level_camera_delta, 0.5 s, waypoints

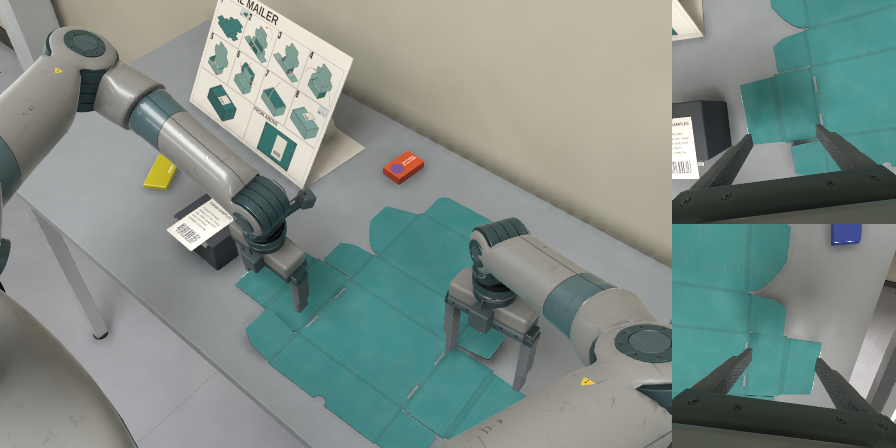R 233 975 554, 5 99 -13, 76 -12 -64, 115. L -120 976 716, 0 98 17, 75 12 -65, 115. Base. Camera 1038, -1 75 66, 100 1 0

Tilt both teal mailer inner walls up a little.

R504499446504501516500 L498499556492499489500 B500500500
